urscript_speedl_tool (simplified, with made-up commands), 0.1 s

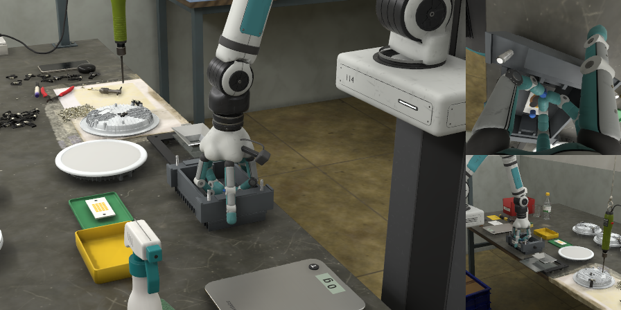R -17 680 1389, -5 100 1, -98 -5 18, 7, tips 0 -11 131, 100 -33 140, 7 10 131, -7 10 131, -100 -34 140. Camera 716, 0 39 92, 100 0 0

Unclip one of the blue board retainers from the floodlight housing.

speedl(in_tool([0.008, 0.000, -0.007, 0.00, 0.00, 0.00]), a=5)
rq_move(255)
set_thumb([0.000, 0.020, -0.022])
set_index([0.000, 0.000, 0.000])
set_middle([-0.012, -0.009, -0.023])
set_ring([0.008, -0.021, -0.022])
set_little([0.000, 0.000, 0.000])
